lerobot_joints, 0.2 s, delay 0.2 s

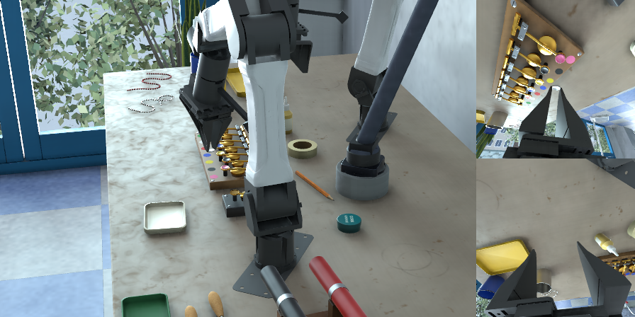R joints -8 -12 116 74 87 -42, 250 -348 115, 5 5 -100, -56 83 1, 75. L joints 48 8 108 46 97 14, 293 55 68, 30 -15 -94, 54 84 3, 14. Camera -344 1312 705, 38 -82 -43, -91 -41 -3
{"right_j1.pos": -8.3, "right_j2.pos": -11.7, "right_j3.pos": 115.9, "right_j4.pos": 73.7, "right_j5.pos": 86.9, "right_j6.pos": -42.2, "right_grip.pos": 99, "left_j1.pos": 48.2, "left_j2.pos": 7.6, "left_j3.pos": 108.3, "left_j4.pos": 45.7, "left_j5.pos": 96.9, "left_j6.pos": 14.1, "left_grip.pos": 19}

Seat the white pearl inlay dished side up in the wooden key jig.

{"right_j1.pos": -8.3, "right_j2.pos": -11.7, "right_j3.pos": 115.9, "right_j4.pos": 73.7, "right_j5.pos": 86.9, "right_j6.pos": -42.2, "right_grip.pos": 99, "left_j1.pos": 49.6, "left_j2.pos": 22.8, "left_j3.pos": 87.1, "left_j4.pos": 57.3, "left_j5.pos": 92.6, "left_j6.pos": 5.5, "left_grip.pos": 17}
